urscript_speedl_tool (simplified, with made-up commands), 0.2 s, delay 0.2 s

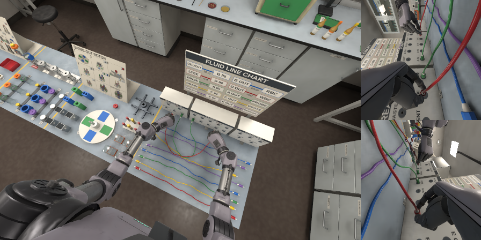R 220 864 241, 26 65 71, -77 -31 56, 1, tips 14 35 124, 21 59 125, 5 45 63, -12 43 56, -28 40 51. L -64 865 362, 18 54 82, -97 25 4, 0, tips 6 -37 123, 21 -56 126, 5 -45 63, -12 -43 55, -28 -40 50. Base. Camera 925, 0 93 36, 100 0 0

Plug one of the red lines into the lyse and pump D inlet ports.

right: speedl(in_tool([-0.001, 0.001, 0.008, 0.00, 0.00, 0.00]), a=5)
right: rq_move(255)
right: set_thumb([0.000, 0.000, 0.000])
right: set_index([0.000, 0.000, 0.000])
right: set_middle([0.000, 0.000, 0.000])
right: set_ring([0.000, 0.000, 0.000])
right: set_little([0.000, 0.000, 0.000])
left: speedl(in_tool([-0.001, -0.004, 0.021, 0.00, 0.00, 0.00]), a=5)
left: rq_move(255)
left: set_thumb([-0.003, 0.012, 0.004])
left: set_index([0.000, -0.009, 0.005])
left: set_middle([0.000, 0.000, 0.000])
left: set_ring([0.000, 0.000, 0.000])
left: set_little([0.000, 0.000, 0.000])
set_base([0.000, 0.000, 0.00])
